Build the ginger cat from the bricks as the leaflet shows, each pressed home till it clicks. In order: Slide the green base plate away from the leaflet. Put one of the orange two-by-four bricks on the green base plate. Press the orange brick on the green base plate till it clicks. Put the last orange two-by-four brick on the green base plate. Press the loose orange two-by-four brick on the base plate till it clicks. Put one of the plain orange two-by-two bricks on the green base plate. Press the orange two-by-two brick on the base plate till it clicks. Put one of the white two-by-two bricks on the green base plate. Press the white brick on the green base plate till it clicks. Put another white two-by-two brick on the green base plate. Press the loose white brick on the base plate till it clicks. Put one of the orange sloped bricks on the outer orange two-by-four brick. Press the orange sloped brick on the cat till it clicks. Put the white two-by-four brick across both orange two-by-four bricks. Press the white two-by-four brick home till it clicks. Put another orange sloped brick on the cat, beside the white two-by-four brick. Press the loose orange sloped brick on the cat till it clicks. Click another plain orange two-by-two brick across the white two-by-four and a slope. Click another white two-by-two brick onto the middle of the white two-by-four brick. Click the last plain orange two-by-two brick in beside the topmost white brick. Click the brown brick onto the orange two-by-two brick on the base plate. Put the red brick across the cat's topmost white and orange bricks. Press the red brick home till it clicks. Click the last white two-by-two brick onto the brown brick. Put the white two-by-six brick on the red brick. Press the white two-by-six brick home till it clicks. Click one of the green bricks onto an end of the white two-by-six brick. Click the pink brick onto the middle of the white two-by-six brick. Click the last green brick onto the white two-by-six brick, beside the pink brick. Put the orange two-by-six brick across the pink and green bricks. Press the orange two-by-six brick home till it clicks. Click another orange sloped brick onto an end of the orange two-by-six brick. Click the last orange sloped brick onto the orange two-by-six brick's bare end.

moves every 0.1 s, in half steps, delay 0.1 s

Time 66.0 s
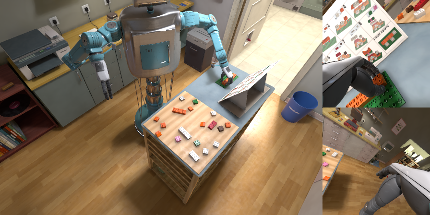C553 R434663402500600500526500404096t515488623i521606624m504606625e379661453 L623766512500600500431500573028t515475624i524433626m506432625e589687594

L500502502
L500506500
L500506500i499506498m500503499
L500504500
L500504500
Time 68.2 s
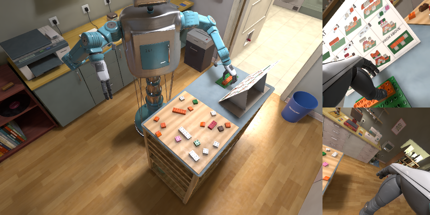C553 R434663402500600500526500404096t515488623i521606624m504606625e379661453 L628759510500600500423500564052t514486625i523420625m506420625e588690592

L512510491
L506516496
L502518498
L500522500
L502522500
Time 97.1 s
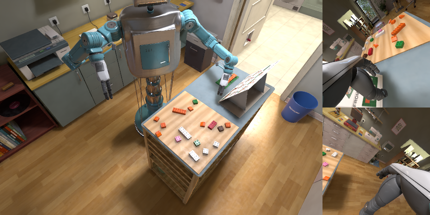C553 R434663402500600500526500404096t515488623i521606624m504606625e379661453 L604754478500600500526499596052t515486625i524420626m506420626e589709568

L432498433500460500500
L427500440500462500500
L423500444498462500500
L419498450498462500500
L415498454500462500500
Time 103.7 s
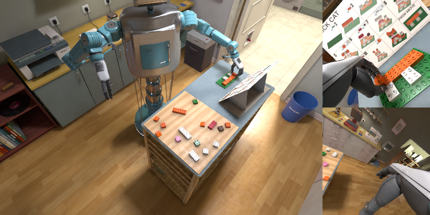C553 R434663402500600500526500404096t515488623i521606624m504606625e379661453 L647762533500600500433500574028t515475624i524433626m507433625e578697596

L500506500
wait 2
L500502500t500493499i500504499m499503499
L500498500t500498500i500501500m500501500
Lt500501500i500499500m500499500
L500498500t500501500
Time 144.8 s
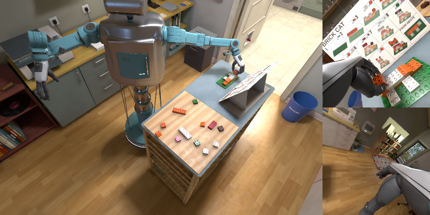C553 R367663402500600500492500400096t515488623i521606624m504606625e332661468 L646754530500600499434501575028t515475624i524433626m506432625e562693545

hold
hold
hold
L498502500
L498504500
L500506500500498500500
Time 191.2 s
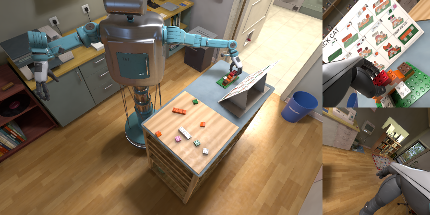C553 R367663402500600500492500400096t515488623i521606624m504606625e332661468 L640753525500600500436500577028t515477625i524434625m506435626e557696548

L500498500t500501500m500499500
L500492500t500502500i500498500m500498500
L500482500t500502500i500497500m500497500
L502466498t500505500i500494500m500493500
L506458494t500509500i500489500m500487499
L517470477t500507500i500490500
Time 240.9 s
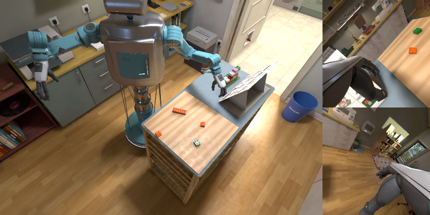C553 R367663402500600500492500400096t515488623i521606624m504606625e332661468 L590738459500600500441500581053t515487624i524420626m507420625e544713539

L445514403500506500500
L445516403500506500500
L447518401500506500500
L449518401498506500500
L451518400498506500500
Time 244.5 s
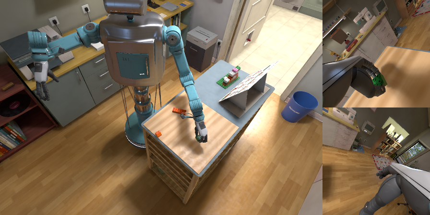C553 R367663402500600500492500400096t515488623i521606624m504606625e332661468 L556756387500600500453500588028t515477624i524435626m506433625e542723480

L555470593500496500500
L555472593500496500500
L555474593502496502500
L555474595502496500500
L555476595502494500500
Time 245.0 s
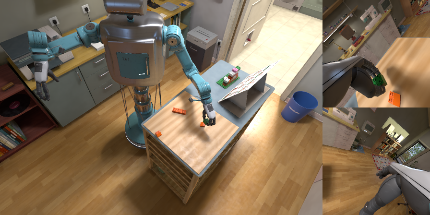C553 R367663402500600500492500400096t515488623i521606624m504606625e332661468 L570747411500600500450500586028t515477625i524435626m506433625e550723501

L555478595500494500500
L557480595500494500500
L557480595
L555482595502496500500
L555484595502494500500
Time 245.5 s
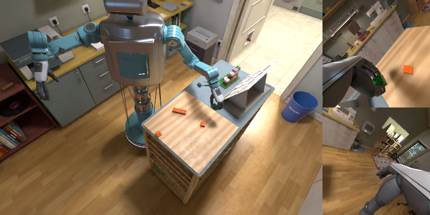C553 R367663402500600500492500400096t515488623i521606624m504606625e332661468 L585741437500600499446501584028t515477625i524435626m506433625e551718522

L557484595502494500500
L557486595500494500500
L557488595500494500500
L555488597502494500500
L555490597502494500500e486478541
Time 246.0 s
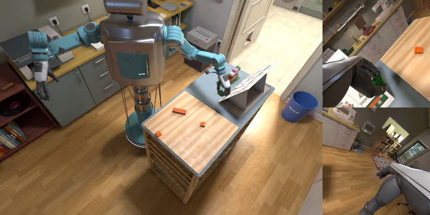C553 R367663402500600500492500400096t515488623i521606624m504606625e332661468 L600737462500600499442500581028t515477625i524435626m506433625e548711538

L557492597
L557492597500496500500
L555492597500494500500
L555494597500494500500
L557498597
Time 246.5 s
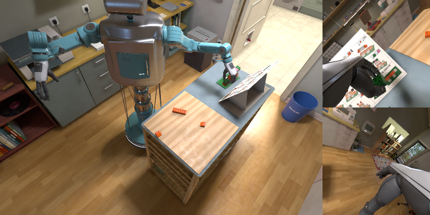C553 R367663402500600500492500400096t515488623i521606624m504606625e332661468 L615734488500600500438500579028t515477625i524435626m506433625e546704548

L557498595502496498500
L555502593502494498500
L548516584
L542530568
L528538541
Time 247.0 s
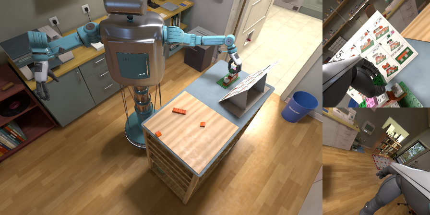C553 R367663402500600500492500400096t515488623i521606624m504606625e332661468 L630735513500600500435500576028t515477625i524435626m506433625e549698552

L513538517
L504524504
hold
hold
hold
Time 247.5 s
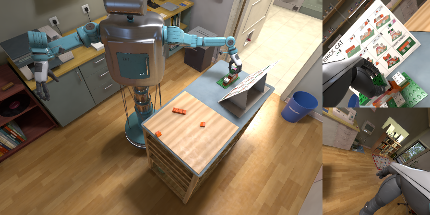C553 R367663402500600500492500400096t515488623i521606624m504606625e332661468 L634742519500600500435500576028t515477625i524435626m506433625e551699550

hold
L502502502500494500500
L504502504500490500500
L504502504
L502502502
L500504500
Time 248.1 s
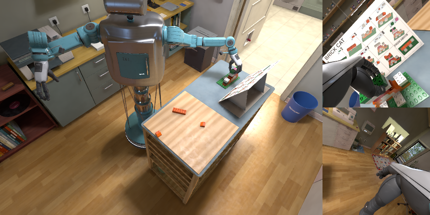C553 R367663402500600500492500400096t515488623i521606624m504606625e332661468 L634742519500600500432500573028t515477625i524435626m506433625e550699550

L500506498
L500506500
L500504500
L500506500
L500508500
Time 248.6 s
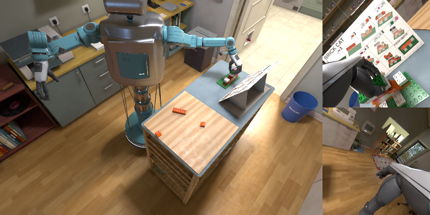C553 R367663402500600500492500400096t515488623i521606624m504606625e332661468 L635743519500600500432500573028t515477625i524435626m506434625e550699550

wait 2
L500508500t501485496i499508498m500506498
L500510500t502475492i498513496m500510496
L500512500t502471490i498515495m500512495
L500516500m499512495
L500520500t503472491
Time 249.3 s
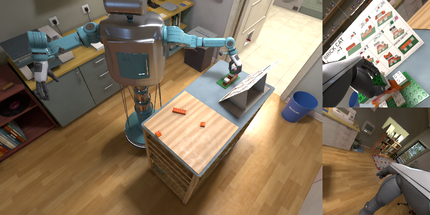C553 R367663402500600500492500400096t515488623i521606624m504606625e332661468 L634744519501600500432500573026t515475624i524435625m507434624e550700550

L500522500
hold
hold
hold
L500508500t501485496i499507498m500506498
L500500500t500499500i500500501m500501500
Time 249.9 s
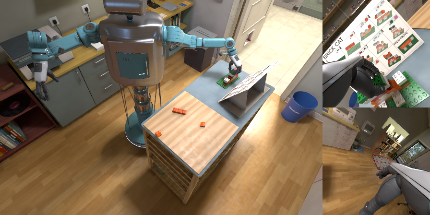C553 R366663402500600500492500400096t515488623i521606624m504606625e332661468 L635745519501600500432501573026t515476624i524436625m506435624e550700550

L500500500t500501500i500499500m500499500
Lt500501500i500499500m500498500
Lt500501500i500498500m500498500
L500498500t500502500i500497500m500498500
L500480500t500508500i500488499m500492500
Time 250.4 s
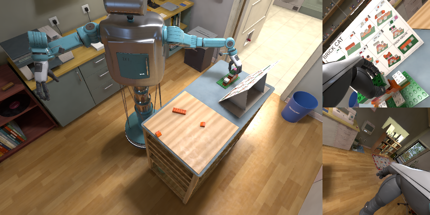C553 R367663402500600500492500400096t515488623i521606624m504606625e332661468 L634744519500600500432500573031t514478624i524433626m506432625e550700550

L498460496t501509500i500487499m500489500
L487450473500506500500t501506500m500491501
L471452443500512500500e498498502
L458470422500516502500m500498500
L449490411500520502500m500499500
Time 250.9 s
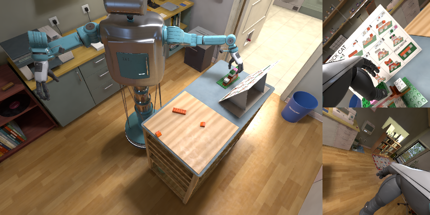C553 R367663402500600500492500400096t515488623i521606624m504606625e332661468 L631735513500600500435500576051t515486624i524420625m506421625e550698551

L443502407500522500500i499500501
L439504409498522500500
L435506413498522502500
L431508416500524502500
L428510418500524500500
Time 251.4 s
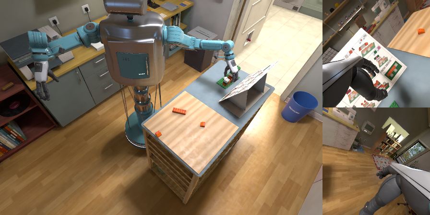C553 R367663402500600500492500400096t515488623i521606624m504606625e332661468 L616734489500600500451500587052t515487624i523419626m506420625e548702549

L426510422498524500500
L420512426498526500500
L416514432498526502500
L415516436500526502500
L413518441500524500500e489522483
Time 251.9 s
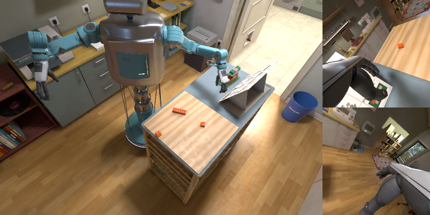C553 R367663402500600500492500400096t515488623i521606624m504606625e332661468 L596737469500600500472500596052t515487624i523420626m506420625e547706546

L409518443498524500500e485524483
L405520449498526502500e485522485
L403522455500526502500
L402524459500524500500
L402524463500524500500
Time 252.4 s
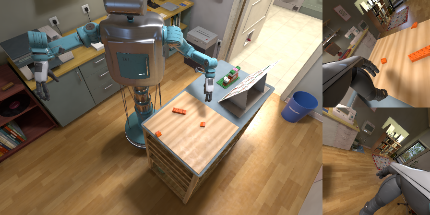C553 R367663402500600500492500400096t515488623i521606624m504606625e332661468 L571743455500600500495500600052t515487624i523420626m506420625e543712542

L400524467500524502500
L398526473500522502500e486510493
L397528477498522502500e492504496
L399532481498522500500e486508495
L407534485500520500500e491510490
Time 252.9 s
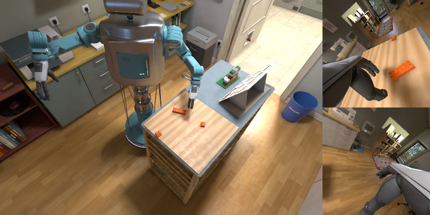C553 R367663402500600500492500400096t515488623i521606624m504606625e332661468 L544749447500600500516500599052t515487624i523420626m506420625e539715539

L433536490500514502500e506502494
L464536494500510502500e510496499
L488524499
L498508500
hold
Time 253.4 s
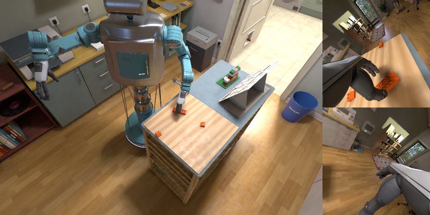C553 R367663402500600500492500400096t515488623i521606624m504606625e332661468 L529758444500600500527500596052t515487624i523420626m506420625e539716538

hold
hold
L500518500t500495500i500505500m500505500
L500534502
L500540502t500495500i500505500m500505500
L500536500t500496500i500506500m500505500
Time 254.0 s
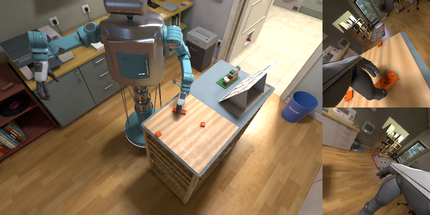C553 R367663402500600500492500400096t515488623i521606624m504606625e332661468 L529762444500600500527500596046t515483624i523423626m506424625e538716538

L500526500t500496500i500506500m500505500
L500514500t500496500i500506500m500505500
L500506500t500496500i500507500m500505500
L500502500t500496500i500507500m500505500
Lt500496500i500507499m500505500
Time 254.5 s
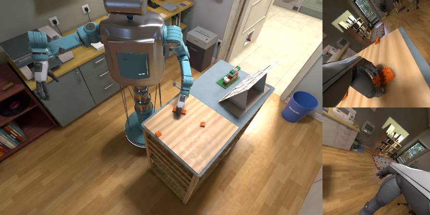C553 R367663402500600500492500400096t515488623i521606624m504606625e332661468 L529767444500600500527500596032t516478624i523432626m506431625e537716538

Lt500501500i500501499m500502500
Lt500495499i500503499m500501499
L500498500t500490498i500505499m500502499
L500480500
L504458500i499506499m500504499
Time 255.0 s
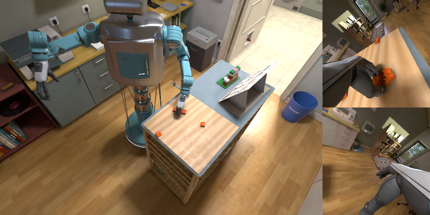C553 R367663402500600500492500400096t515488623i521606624m504606625e332661468 L529767444500600500527500596029t515477624i524435626m506434625e537716538

L526438505500494500500t501491499
L555430511500488500500e527484511
L579440516500484500500e529476514
L595454519500482500500e531472518
L603462525500480500500
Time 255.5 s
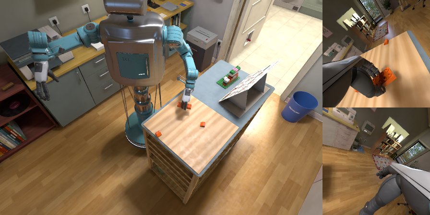C553 R367663402500600500492500400096t515488623i521606624m504606625e332661468 L539753446500600500520500598028t515477625i524435626m506434625e543713540

L604466529500478500500
L602468531500478498500t502491498
L602470535502476498500
L600470539502476500500
L598470543500476500500
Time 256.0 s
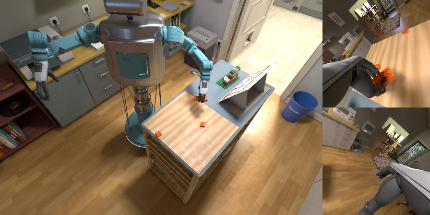C553 R367663402500600500492500400096t515488623i521606624m504606625e332661468 L567743454500600500500500600028t515477625i524435626m506434625e549704546

L597474549500476498500
L595476555500476498500e499486512
L591476557500476500500e490508501
L589478561500476500500e494508498
L588482565502476498500e500494504
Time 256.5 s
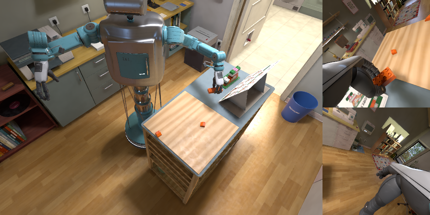C553 R367663402500600500492500400096t515488623i521606624m504606625e332661468 L592736467499600500478500598028t516477625i524435626m506434625e550700549

L586482572502476498500
L582484574500478498500
L578486578500478498500e504504496
L574488580502476500500e504506494
L571492584502476500500e508494500
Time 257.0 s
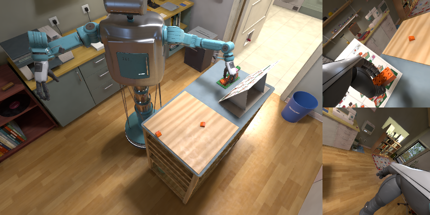C553 R367663402500600500492500400096t515488623i521606624m504606625e332661468 L615731486500600499459500591028t516477625i524435626m506434625e551699550

L567494589502478500500
L563494593500480498500
L561496593500480498500
L557500593502480498500e518488497
L548510584502486500500e519500485
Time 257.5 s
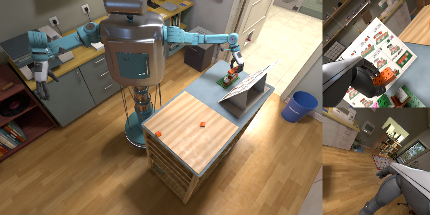C553 R367663402500600500492500400096t515488623i521606624m504606625e332661468 L632730510500600499441500581028t516477625i524435626m506434625e554695551

L538524566500492500500
L522534537502496500500
L509536514502498498500
L500524502
hold
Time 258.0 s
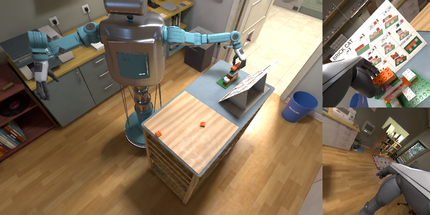C553 R367663402500600500492500400096t515488623i521606624m504606625e332661468 L641736524500600500435500576028t516477625i524435626m506434625e557695548

hold
hold
L500502498500496500500
L502504498500492500500
L500506498
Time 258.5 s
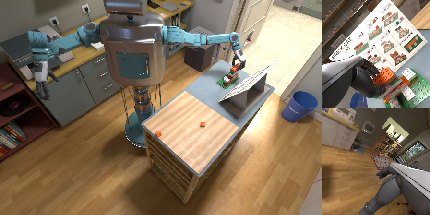C553 R367663402500600500492500400096t515488623i521606624m504606625e332661468 L641737524500600500434500575028t516477625i524435626m506434625e557696548

L500506500
L500506500
L502504500
L502506500
L500508500
hold
